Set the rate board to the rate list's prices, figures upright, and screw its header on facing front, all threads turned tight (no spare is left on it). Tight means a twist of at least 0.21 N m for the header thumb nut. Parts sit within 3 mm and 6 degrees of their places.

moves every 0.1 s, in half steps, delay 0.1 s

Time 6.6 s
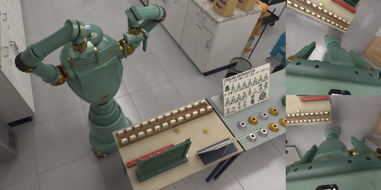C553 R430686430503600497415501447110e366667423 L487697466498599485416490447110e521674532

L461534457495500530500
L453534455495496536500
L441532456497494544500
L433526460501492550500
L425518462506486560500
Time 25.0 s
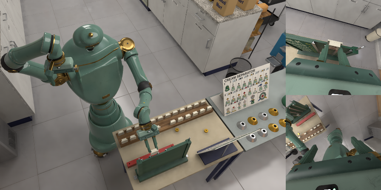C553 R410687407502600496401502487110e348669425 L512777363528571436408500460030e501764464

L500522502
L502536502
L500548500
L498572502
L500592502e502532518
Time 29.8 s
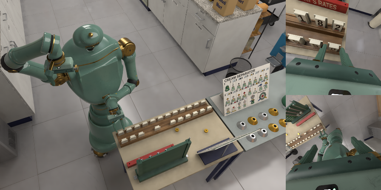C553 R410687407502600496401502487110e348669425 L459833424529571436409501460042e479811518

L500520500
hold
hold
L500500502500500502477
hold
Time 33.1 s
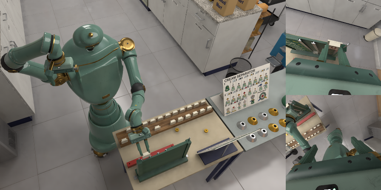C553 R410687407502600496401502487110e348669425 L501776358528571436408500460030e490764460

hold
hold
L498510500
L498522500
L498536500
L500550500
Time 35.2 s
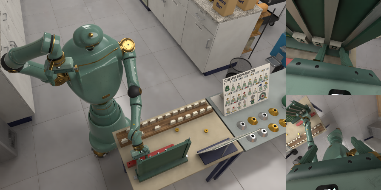C553 R410687407502600496401502487110e348669425 L500833359528571436408500460042e484775464

hold
hold
L492488516e521524521
L491474534e535552545
L508468564
L530468587
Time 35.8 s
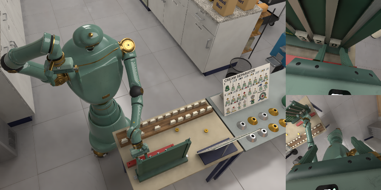C553 R410687407502600496401502487110e348669425 L499830362528571436408500460042e488780469

L551478599
L567488600
L575492604
L577494606e563522600
L577494606
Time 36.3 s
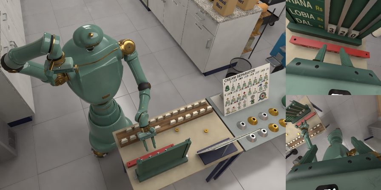C553 R410687407502600496401502487110e348669425 L513825389528571435408500460042e502796495

L575492606
L577492606
L575492604
L575492604
L577494606
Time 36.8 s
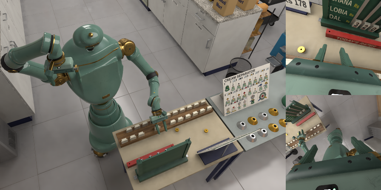C553 R410687407502600496401502487110e348669425 L534823418528571435409500460042e516796524

L579494606
L577492606
L577492606
L575494606
L575494606
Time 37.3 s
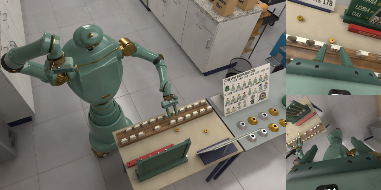C553 R410687407502600496401502487110e348669425 L552821444529571435408500460042e527780554

L573494602502498500500
L558512578
L535536549500500500500
L521540525
L508532508
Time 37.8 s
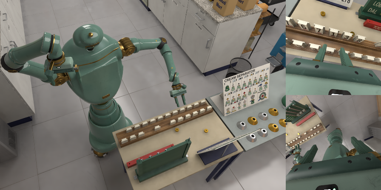C553 R410687407502600496401502487110e348669425 L570823470528571435408500460042e532759569

L500518500
L498508500
hold
hold
L498516500
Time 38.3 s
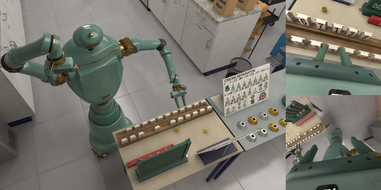C553 R410687407502600496401502487110e348669425 L571828472529571436408500460042e531761569

L498534500
L500540498
L500536500
L500520500500500498500
hold
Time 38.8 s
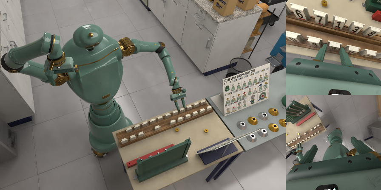C553 R410687407502600496401502487110e348669425 L571836471528571436408500460042e529768567

hold
hold
L500500500500500500477
hold
hold
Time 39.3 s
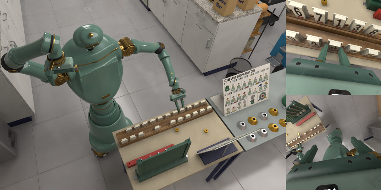C553 R410687407502600496401502487110e348669425 L571837471529571436408501460034e529769567

hold
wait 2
L500478500
L496456494
L483438470
L472426441
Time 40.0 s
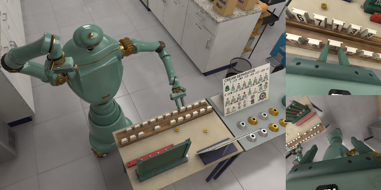C553 R410687407502600496401502487110e348669425 L570831470529571436408501460030e530766568

L462424419
L455432407
L451436401
L451436401
L453434401500502500500
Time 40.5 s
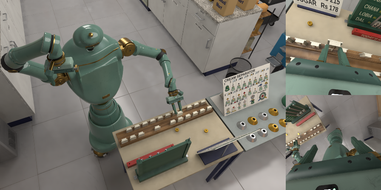C553 R410687407502600496401501487110e348669425 L559812446529571436409501459030e532774555

L453436403
L453436401
L453436401
L453436403
L453436405
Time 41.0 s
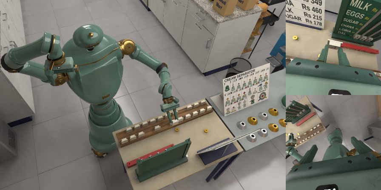C553 R410687407502600496401501487110e348669425 L548797421529571436408500460030e532780524

L453436405
L451436403498500500500
L451438401
L453442401
L455456407
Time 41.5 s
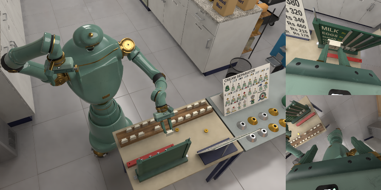C553 R410687407502600496401501487110e348669425 L535778390528571436408500460030e526773492

L458472415
L460486419
L466500431
L481510459
L494516486
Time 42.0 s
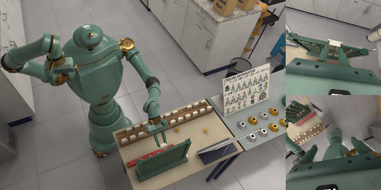C553 R410687407502600496401502487110e348669425 L524774368528571436408500460030e513762471

L502514500
hold
hold
hold
hold
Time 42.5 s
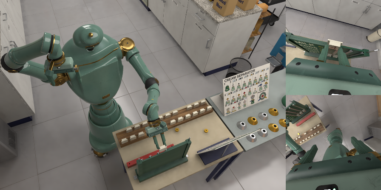C553 R410687407502600496401502487110e348669425 L524776368528571435408500460030e512762470

hold
L500500502
L500502502
L498508502
L498516502
L498526500
L500538500
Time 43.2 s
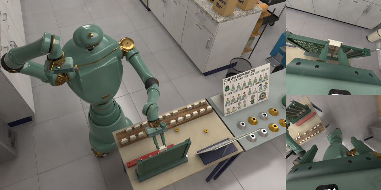C553 R410687407502600496401502487110e348669425 L524778368528571435408500460030e512763471

L500554500
L500572502
L498586502
L498596502
L498596502e492526512
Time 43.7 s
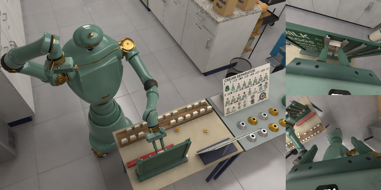C553 R410687407502600496401502487110e348669425 L524796368528571435408500460030e510770474

L498594502
L500586502
L498574502
L498552502
L498530502
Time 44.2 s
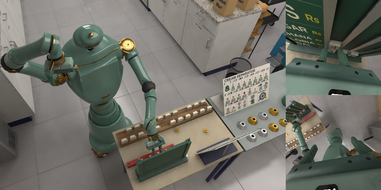C553 R410687407502600496401502487110e348668425 L523820368528571435408500460030e507777476

L498512502
L500504502500498500512
hold
hold
hold
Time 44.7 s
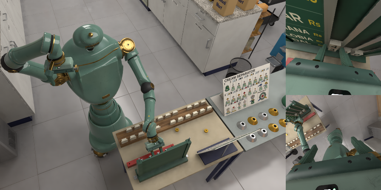C553 R410687407502600496401502487110e348669425 L523825369529571435409500460042e505778475

hold
hold
hold
L492492518
L481488539
L466488569
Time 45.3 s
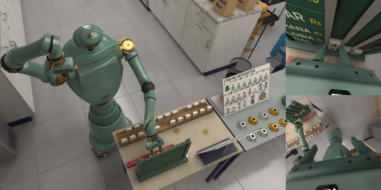C553 R410687407502600496401502487110e348668425 L522824371529571435409500459042e506779477

L453488593e526552581
L443492608502500500500e520552587
L439498610e508550586
L439500612
L441498610
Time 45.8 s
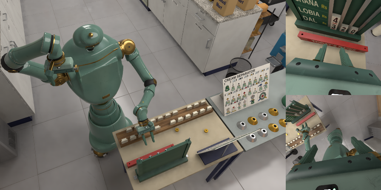C553 R410687407502600496401502487110e348669425 L510821394529571435409500459042e511792498

L441498610
L439498610e484530580
L441498610e482524579
L445504604e480520577
L458526575
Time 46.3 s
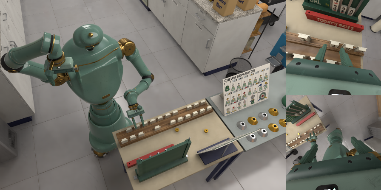C553 R410687407502600496401502487110e348669425 L491819427529571435409500459042e507802521

L475544543
L489542520
L496528506
L500514502
hold
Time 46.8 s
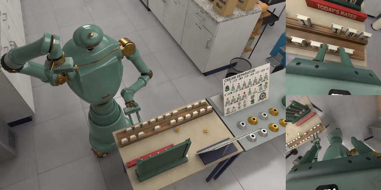C553 R410687407502600496401502487110e348669425 L487827435529571436409501459042e505803532

hold
L500500500
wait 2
L498516500
L500534500
L500540500
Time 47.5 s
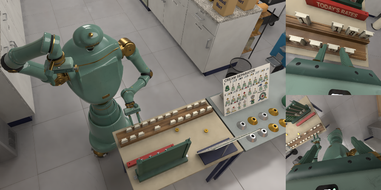C553 R410687407502600496401502487110e348668425 L487831435529571436409501459042e505803532

L500534502e508496504
L500520502
hold
hold
L500500500500500500477
L500500500
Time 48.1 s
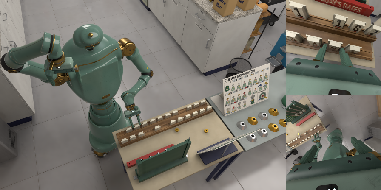C553 R410687407502600496401502487110e348669425 L487837435529571436409501459042e506803533

hold
hold
hold
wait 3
L500480500
L500458496
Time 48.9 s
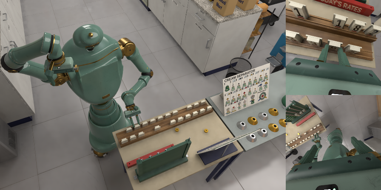C553 R410687407502600496401502487110e348669425 L487837435529571436409501459030e506803533

L507434476
L517416452e500500440
L524414429
L530416415
L530420413
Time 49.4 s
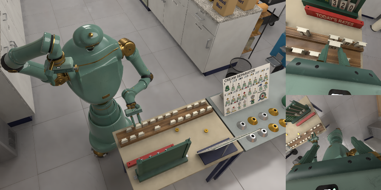C553 R410687407502600496401502487110e348669425 L490819425529571436409500459030e506803521

L530418413498502500500e503468404
L530420413e505458406
L530418413e501452406
L530418413e501444408
L530418413e502436414
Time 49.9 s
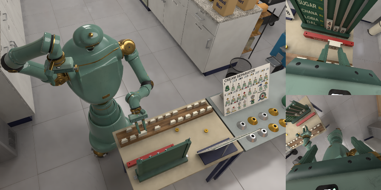C553 R410687407502600496401502487110e348669425 L498800403528571436409500460030e505794494

L532418413e500428418
L532422413e500422426
L532434411e498418432
L532450413e494420442
L528472423e493434456
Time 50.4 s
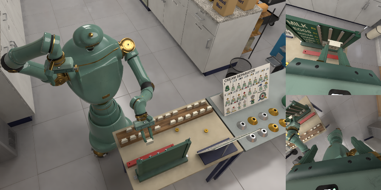C553 R410687407502600496401502487110e348669425 L508777376528572436408500460030e505773472

L522492439e491450468
L513506466
L506510490
L502510500
L502506502
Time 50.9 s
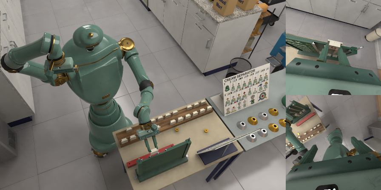C553 R410687407502600496401502487110e348669425 L512775363528571436408500460030e503762465

hold
hold
hold
L500508502
L500518502
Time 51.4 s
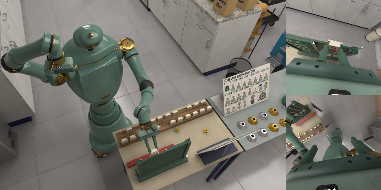C553 R410687407502600496401502487110e348669425 L512776363528571435408500460030e503763465

L500528500
L500538500
L500556502
L500574504
L498584504
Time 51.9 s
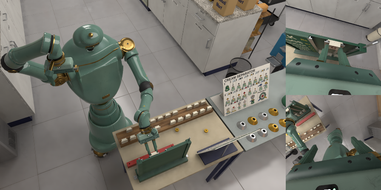C553 R410687407502600496401502487110e348669425 L512788363528571435408500460030e503767467

L498594504
L498596504500500500500
L498594502e492520510
L498586502
L500574504
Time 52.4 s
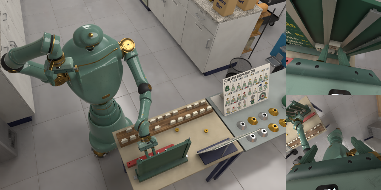C553 R410687407502600496401502487110e348669425 L512814363529571436409500460030e501775470

L498552504
L498532504
L500514504
L498504504502500500512
hold
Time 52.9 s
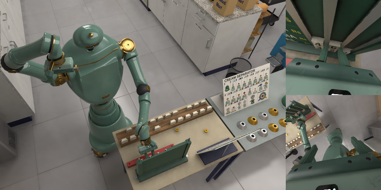C553 R410687407502600496401502487110e348669425 L512824363528571435408500460033e498777471

hold
hold
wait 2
L494492518
L491488542
L500488576
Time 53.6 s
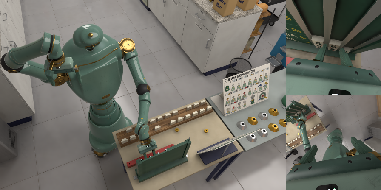C553 R410687407502600496401502487110e348669425 L511824365528571436408501460042e499778472

L511490606
L521494619e555550609
L527496623e555536613
L529498625e549526615
L531500625e545514617
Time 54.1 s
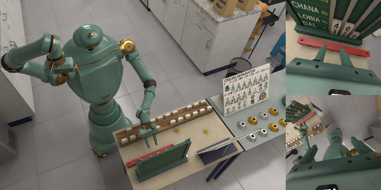C553 R410687407502600496401502487110e348669425 L515821393529571435408501460042e511792498

L531500623e543502619
L531500623e541488621
L531498623
L531498625
L529500623
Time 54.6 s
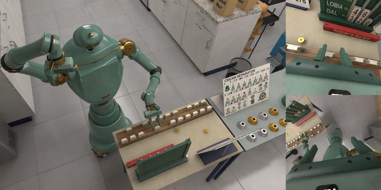C553 R410687407502600496401502487110e348669425 L523819427529570435408501460042e523791531

L529504617
L522524587
L511542552
L505540524
L502528508
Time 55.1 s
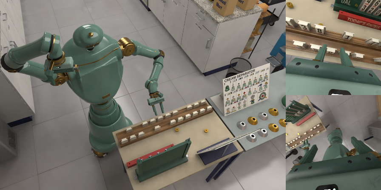C553 R410687408502600496401502487110e348669425 L529824452529570435408501460042e528778558

L500516502
hold
L500500500
L500500500
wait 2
L500516500
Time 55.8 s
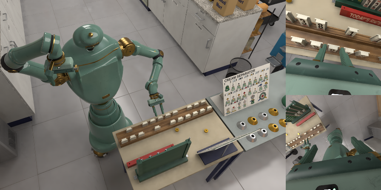C553 R410687407502600496401502487110e348668425 L529828453529571435408501460042e527779559

L500532500
L500538500
L500536500
L500522500
hold
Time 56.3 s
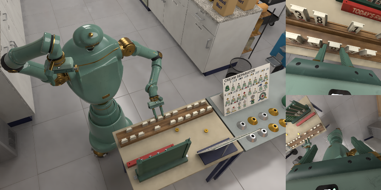C553 R410687407502600496401502487110e348669425 L529835453529571435408501460042e524782558

hold
L500498500500500502477
hold
hold
hold
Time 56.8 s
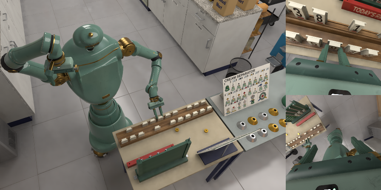C553 R410687407502600496401502487110e348668425 L529837453528571435408501460031e524782558

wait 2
L498480500
L498456496
L491434470e517496472
L482420440e512516440
L474418415e502536410
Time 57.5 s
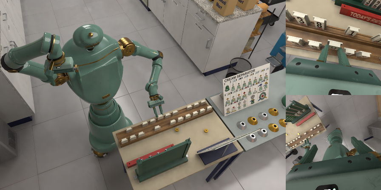C553 R410687408502600496401502487110e348669425 L528828450529571435408501460030e526781556

L469424401e493542388
L467428399e487534374
L467430401e482520372
L467428399
L467426397
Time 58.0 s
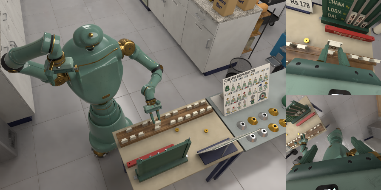C553 R410687407502600496401501487110e348668425 L521808424528571436409500460030e524789526

L467428399
L469428399498500498500
L469428401
L469428401
L467430399
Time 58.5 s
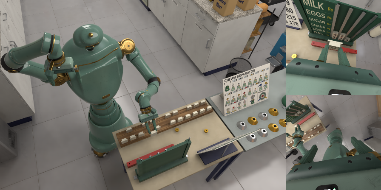C553 R410687407502600496401501487110e348669425 L513789396528571436409500460030e516783491

L467434401
L469448401
L471464405
L476482419
L480496433
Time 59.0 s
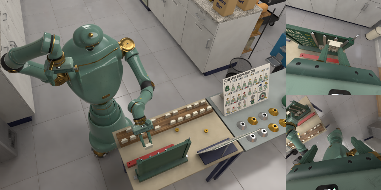C553 R410687407502600496401502487110e348669425 L504774368528572436408500460030e504765466

L489510460
L500514488
L504512500
hold
hold
